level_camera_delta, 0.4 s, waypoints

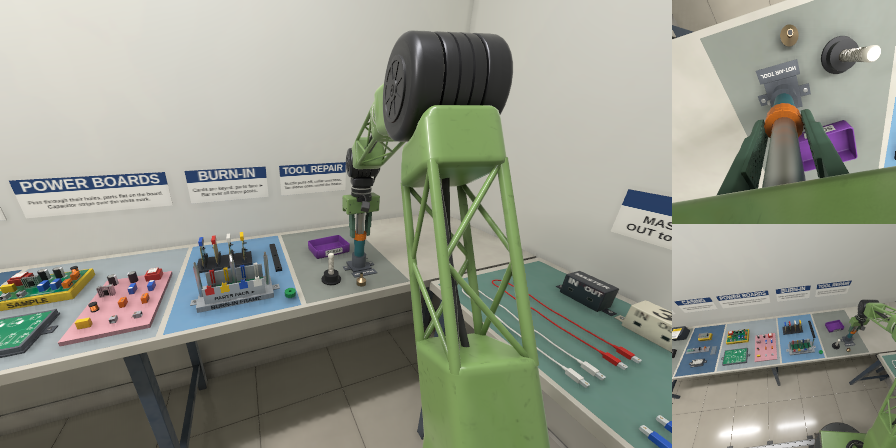R 80 368 811, 0 100 0, -94 0 -33, 43. Base. Head -10 22. Camera 1248, 0 37 93, 100 0 0

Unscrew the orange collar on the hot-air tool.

R499499499500498500490 B500500500 E499500
